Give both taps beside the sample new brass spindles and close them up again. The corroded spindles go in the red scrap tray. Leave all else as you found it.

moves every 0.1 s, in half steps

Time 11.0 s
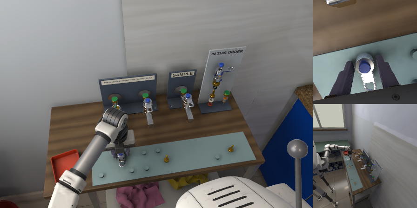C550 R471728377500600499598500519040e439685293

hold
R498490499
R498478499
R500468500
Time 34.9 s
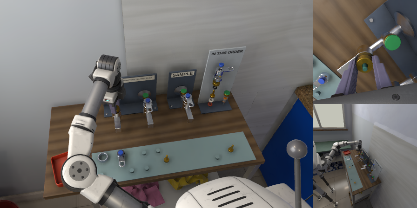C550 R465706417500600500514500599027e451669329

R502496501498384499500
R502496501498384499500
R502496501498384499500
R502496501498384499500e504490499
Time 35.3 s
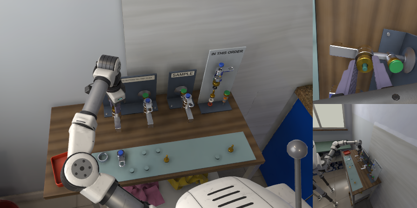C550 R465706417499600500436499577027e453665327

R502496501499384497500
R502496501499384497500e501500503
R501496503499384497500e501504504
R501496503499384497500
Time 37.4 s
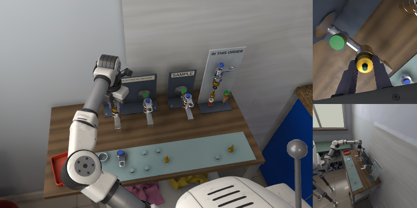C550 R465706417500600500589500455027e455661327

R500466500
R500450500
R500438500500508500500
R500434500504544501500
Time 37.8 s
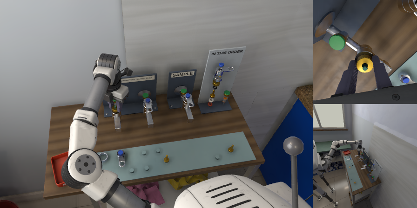C550 R465705417500600498588499453028e456660327

R500438500506586500500
R500448500504608499500
R501476498502612501500
R499504504500588500500
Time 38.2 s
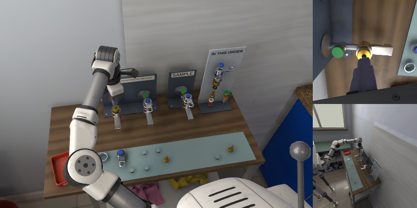C550 R465697416500600500539500408000e455661329

R497506501500544500500
hold
hold
hold
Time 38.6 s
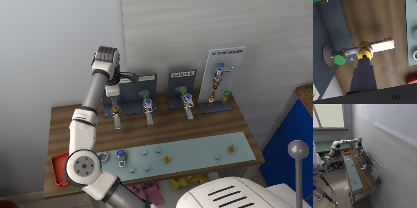C550 R465697417500600500520500402000e455663329

R500500500500546500537
R500498500500592500500
R500500500502612501500
R500500500502614501500
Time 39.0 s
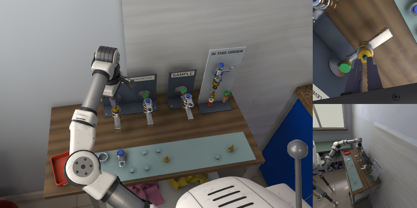C550 R465697417500600500469500405016e454666330

R500500500502614501500
R500498500500614500500
R500500500500614500500
R499500502502614501500
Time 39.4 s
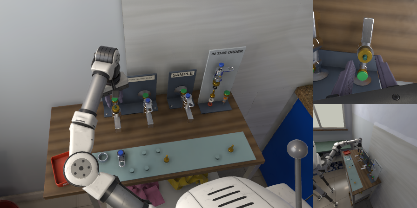C550 R465697417500600500409500458037e453670331

R500500500502614501500
R500500500502614501500e501496498
R500500500499614502500
R500498500499614502500
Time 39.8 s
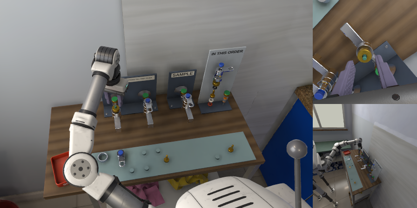C550 R465697417500600500404500528037e452670332

R500500500500614500500e500500500
R500500500502614501500e500492494
R500498500502614501500
R500500500500614500500
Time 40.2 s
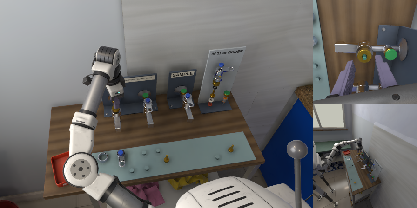C550 R465697417500600500465499594037e452671331

R500502500500614500500e500496500
R500500500500614500500
R500498500502614501500
R500500500502614501500e499504504
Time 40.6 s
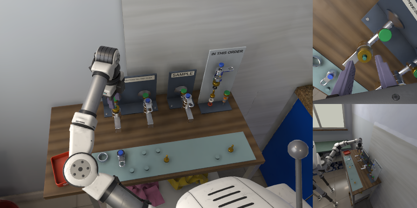C550 R465697417500600500544500590037e452672332

R500500500500614500500e503488492
R500502500499610502500
R500514500502586501500
R500530500500558500500
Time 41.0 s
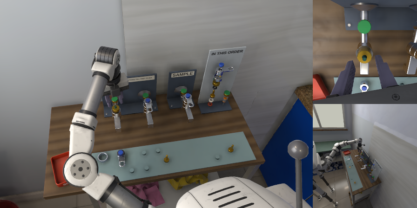C550 R465698417500600500593500536037e452672332

R500534500500542500500
R502530501500540500500
R500522500500536500500
R500516500500530500463
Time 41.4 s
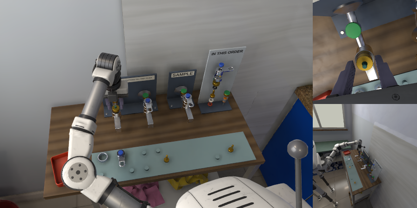C550 R465705417500600500600500507037e450676331

R500508500500520500500
R500504500500514500500
hold
hold
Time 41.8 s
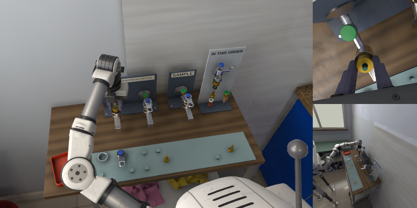C550 R465706417500600500600499495028e450677331

hold
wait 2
R500500500500460500500
R500500500500418500500
R500500500500398500500
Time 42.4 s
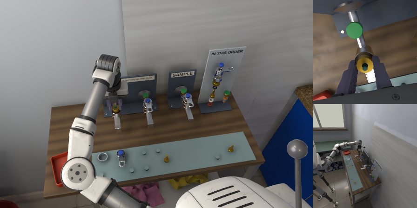C550 R465706417500600500597500523027e450676331

R500498500498398499500
R502498501498398499500
R502498501498396499500
R502498501498396499500
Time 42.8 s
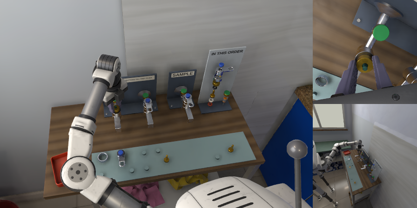C550 R465706417500600500556500583027e450673330

R502498501498398499500
R502498501498398499500
R502498501499396497500e508474494
R502498501499396497500
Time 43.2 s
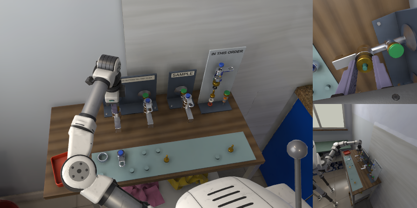C550 R465706417499600501495499600027e451669328

R502498501499398497500
R503498503499398497500
R503498503497398497500
R503498503499396497500e505492504
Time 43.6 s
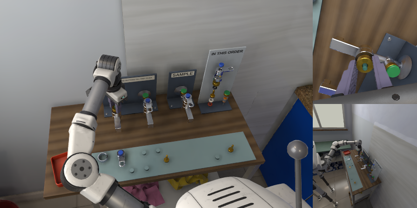C550 R465705417499600500422499563027e453664327

R501498503499404497500e501504504
R501496503499438497500
R501492503
hold
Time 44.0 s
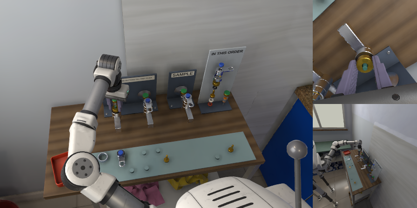C550 R465705416499600499402499522027e454664327

hold
R501492503501460498500
R501492503501418498500e499504504
R501494503501398498500e497506503
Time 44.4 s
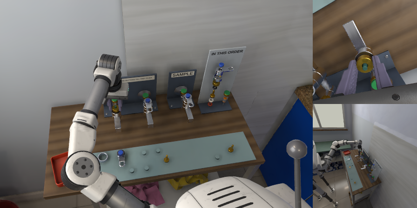C550 R465705416499600499400499494027e454664327

R501494503501398498500
R501494503501398498500e500500500
R501494503501398498500
R501494503501398498500e500500500
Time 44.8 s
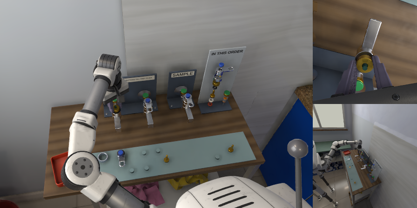C550 R465705417499600499430499429027e454663328

R501496503503396499500e497508503
R499496502501396498500
R499500502500398500500e503496499
R499500502500398500500e499504504
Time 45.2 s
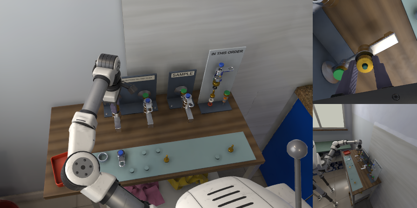C550 R465705417500600500497500400027e454663327

R500500500500398500500
R499502502500398500500
R500500500498398499500
R500500500498396499500e510482497
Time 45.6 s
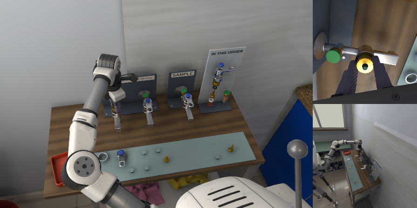C550 R465705417500600500565500424027e455661327

R500500500500404500500e498502499
R500498500500438500500
R500496500
hold
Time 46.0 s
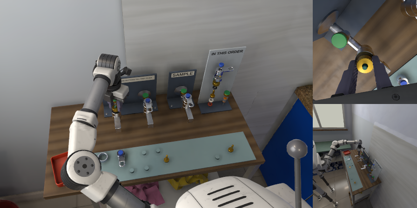C550 R465705417500600500592500461027e455661327

R500496500
hold
hold
R500488500
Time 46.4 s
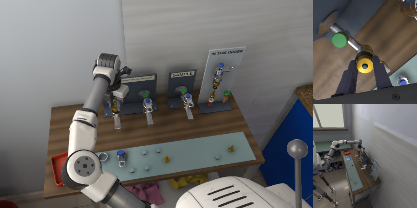C550 R465704417500600500592500460027e455661327

R500474500
R500468500
R500470500500506500500e504496506
R500480500500544500500
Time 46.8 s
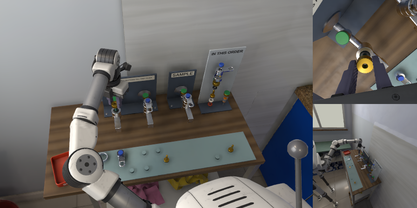C550 R465699417500600500591500459027e456659328

R498492499500586500500
R498500499501610503500
R500500500502614501500
R500500500500614500500
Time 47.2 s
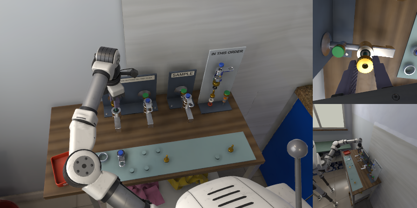C550 R465698417500600500543500410027e454663329

R500500500500612500500
R500498500502612501500
R500500500502614501500
R500500500502614501500
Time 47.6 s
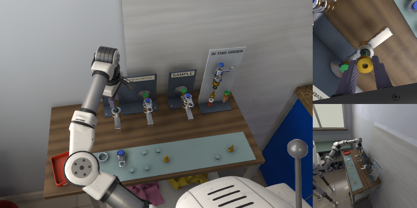C550 R465698417500600500464500407027e453667330

R500500500502614501500
R500498500502614501500
R500500500499614502500
R500500500499614502500e501500503
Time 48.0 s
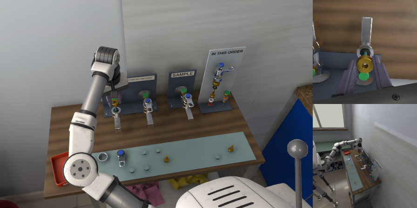C550 R465698417500600500407500463027e452671332

R500500500500614500500
R500498500502614501500
R500500500502614501500e500500500
R500500500500614500500e503490497
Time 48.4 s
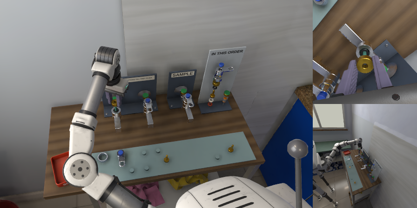C550 R465698417500600500410500543027e452671332

R501498498500608500500
R503492492500582500500
R508490484500556500500
R520496462500540500500e487494466
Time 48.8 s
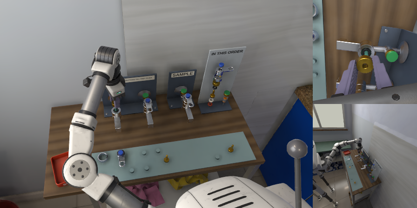C550 R466697415500600500450500587027e452671331

R532508439500538500500e481484440
R537522426500538500500e474494429
R540532423500538500500
R539542425499536497500
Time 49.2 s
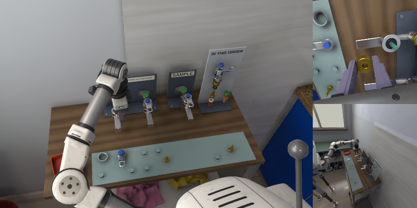C550 R472700402499600501476499597027e447671318

R539548427499536497500e478518437
R537554430500536500500e485506435
R534558434500538500500e486514444
R529564442498538499500e482536460
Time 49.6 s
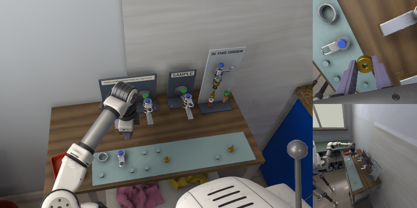C550 R480712387499600501503499600027e443674305

R523568453499536497500e482548468
R517562470500536500500
R510552484500534500500
R505540493500522500500
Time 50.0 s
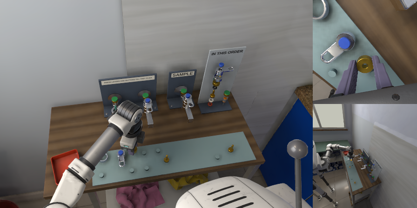C550 R483725380500600500529500596027e440683301

R501530498
R500520500
R500512500500500500500
R500508500
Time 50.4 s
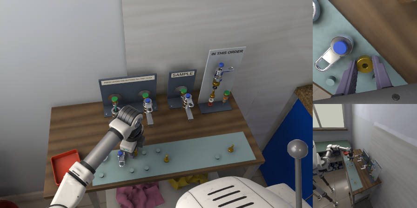C550 R483729380500600500533500595027e439686301

hold
hold
R500508500500500500510
R500508500500500500509
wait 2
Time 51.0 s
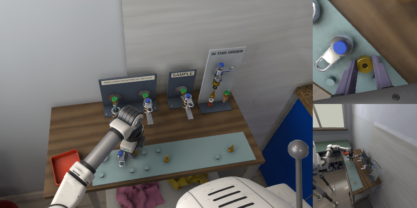C550 R483729380499600500533500594034e439686301

hold
hold
R500490500
R500474500
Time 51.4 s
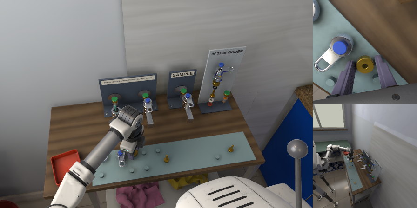C550 R483729380500600500533500595036e439686301

R497458503500508500500e506474502
R494450511500522500500e510456501
R488448521500532500500e511458510
R484448535500536500500e510472525
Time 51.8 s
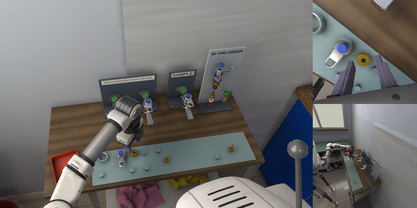C550 R482718383500600500548500588036e441678302

R478452543500536500480e509484535
R475456548500536500500
R473460552500536500500
R473464554502536501500e516474539
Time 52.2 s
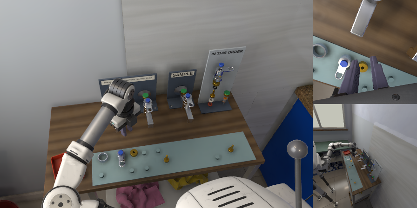C550 R477710391501600500567500575020e443676310

R472466556502536501500e520464534
R472468556501536503500e520474541
R471472558499536502500
R469476559500536500500
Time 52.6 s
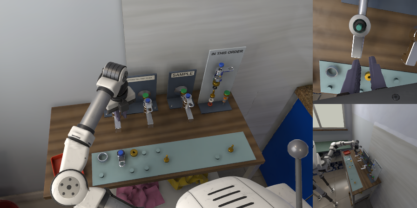C550 R471702405500600499585500552016e447671319

R470480555502536501500
R474484550502536501500
R478492543502536501500
R483500536501536503500
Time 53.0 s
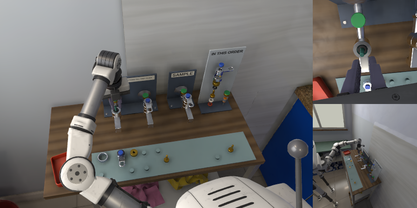C550 R466700415501600500596499528016e450672329

R488514523501528503500
R494528511500514500500
R499536502
R500534500
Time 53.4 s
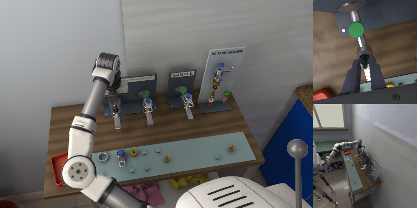C550 R465705417500600500598500519016e450675331

R500528500
R500522500
R501514498
hold
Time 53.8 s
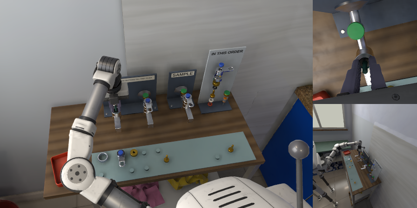C550 R465708417500600500598500519016e450676331

R501512498500500500484
hold
hold
hold
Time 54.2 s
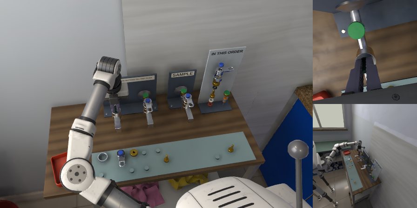C550 R464708417499600501598501519007e449676330

hold
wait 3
R502490501
R499468497
R484460479499496497500
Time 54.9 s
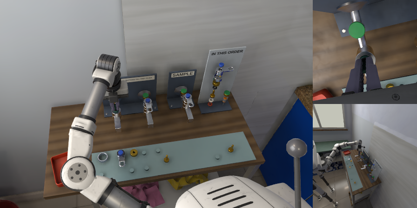C550 R464704417500600500598500519006e450675330

R463466455500492500500
R441486433500490500500
R429500418500492500500
R425508412500492500500
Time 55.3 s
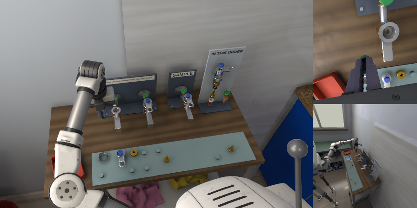C550 R452702402500600501597500525006e445674318

R423512411498492499500e480496406
R425516412498492499500e489484405
R425518412500492500500e492494408
R424522414500492500500
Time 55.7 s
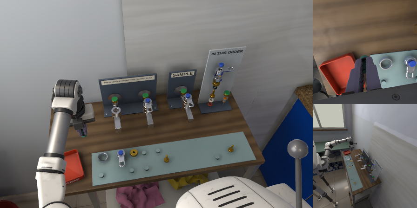C550 R436705384500600500595500531006e442674298

R426524417500492500500
R435526426499492502500
R446528436499492502500
R464526458500490500500
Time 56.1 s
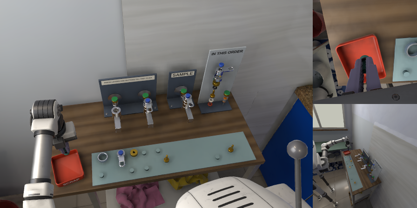C550 R423711369500600500593500536006e441678284

R478522477500492500500
R492512493
R499504497498498499500
hold
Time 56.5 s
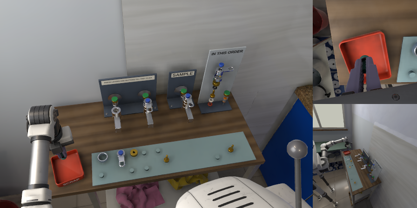C550 R421713367500600500592500539006e441680281

R500500500
R500504500
R500520500
R500536500
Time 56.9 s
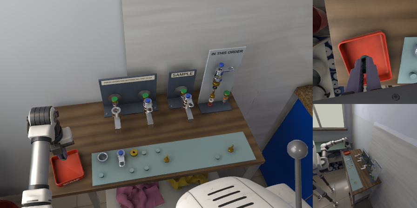C550 R421716367500600500592500539006e441680281

R500544500502500501500
R502542501
R501538498
R501532498
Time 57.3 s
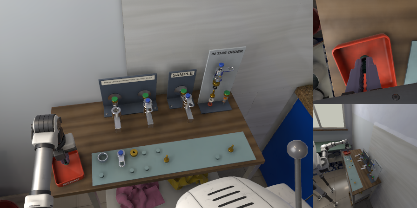C550 R421724367500600500592500539006e440685279

R500524500
R500518500
R500512500
hold
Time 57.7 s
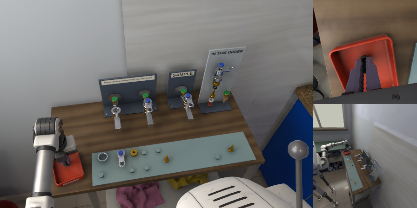C550 R421727367499600501592500539006e440687279

hold
R500504500498500499507
R500502500498500499521
R500500500
hold
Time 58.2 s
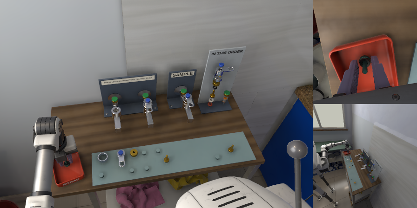C550 R421727367500600500592501539027e440687279

hold
R500500500
R500504500
R500506500500500500497
hold
